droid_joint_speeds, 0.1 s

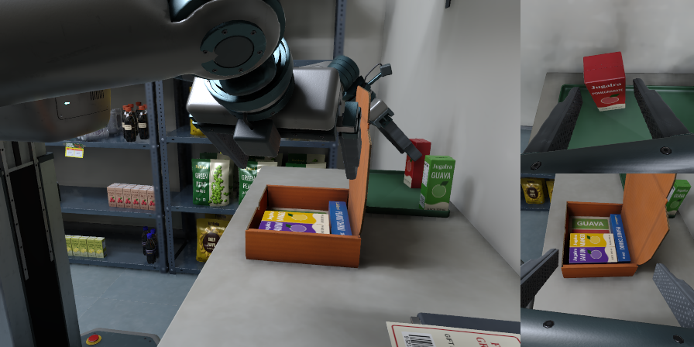R joints 66 68 -58 94 -52 70 -61, 609 -320 1049, 15 80 -58, 98 -18 0, 128. L joints 73 28 -73 84 -146 76 65, 863 193 954, 70 12 -71, 16 -99 0, 70. Torso joints 697. Base. Camera 636 -774 1166, -14 95 -28, 99 15 0

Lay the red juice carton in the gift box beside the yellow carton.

[0.00, 0.00, 0.00, 0.00, 0.00, 0.00, 0.00, 0.00, 0.00, -0.01, 0.00, -0.01, 0.01, 0.01, -0.01, 0.66, 0.000, 0.000, 0.000, 0.00]
